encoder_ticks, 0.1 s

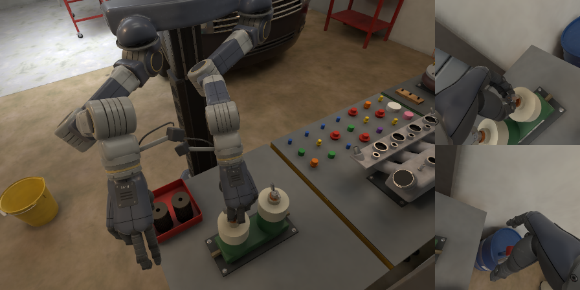R joints 51 81 -54 77 51 -90 27, 602 -377 1144, 0 0 -100, 96 -27 0, 96, tips 15 -12 123, 23 102 125, 6 106 125, -10 40 66, -21 39 59. L joints -61 81 62 45 -69 -65 8, 598 -189 1050, 1 0 -100, -97 24 0, 11, tips 15 -32 124, 24 -57 125, 6 -59 125, -10 -43 56, -22 -41 51. Torso joints 623. Base. Camera 880 -346 1622, -63 29 -72, 47 88 -6
2627,2974,1439,2922,2630,1019,2360,96,15,-12,123,23,102,125,6,106,125,-10,40,66,-21,39,59,1356,2969,2758,2556,1268,1309,2137,11,15,-32,124,24,-57,125,6,-59,125,-10,-43,56,-22,-41,51,623,0,0,2048

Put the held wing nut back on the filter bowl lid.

2627,2974,1439,2922,2630,1019,2360,96,15,-13,123,23,105,125,6,106,125,-10,40,66,-22,39,59,1354,2961,2759,2558,1271,1314,2138,0,15,-42,122,23,-53,124,6,-52,122,-10,-42,56,-22,-41,51,623,0,0,2048
